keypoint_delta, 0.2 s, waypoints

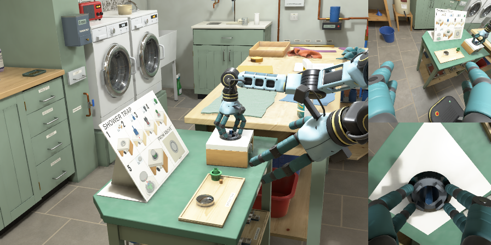R 158 614 1563, -1 100 0, -89 0 -47, 50, tips 19 -33 130, 19 33 131, -19 32 130, -19 -32 131. L 168 322 715, -51 54 67, 68 -23 70, 112, tips 19 66 131, 19 -66 131, -19 -66 131, -19 66 131. Base. Camera 726, -1 34 94, 100 4 0

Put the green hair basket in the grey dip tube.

R496465492485498503523501512t499505500i500492499m500493499r500508499 L500500500
